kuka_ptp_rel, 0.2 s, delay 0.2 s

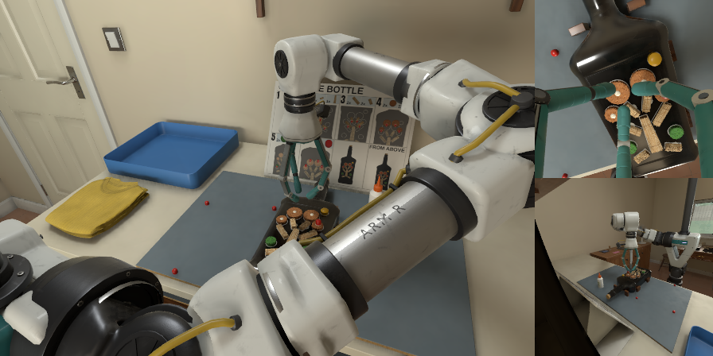R joints 126 40 -103 96 -70 92 9, 539 -120 139, -1 0 -100, -71 -71 1, 21, tips 0 -17 199, 15 8 200, -15 9 199. Torso joints 216. Camera 5 -362 576, 71 43 -55, 48 -87 -7

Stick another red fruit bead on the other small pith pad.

PTP_REL {A1 -3.28, A2 -4.82, A3 -0.53, A4 -4.18, A5 -1.90, A6 -2.32, A7 -5.86}
GRIP(22.1)
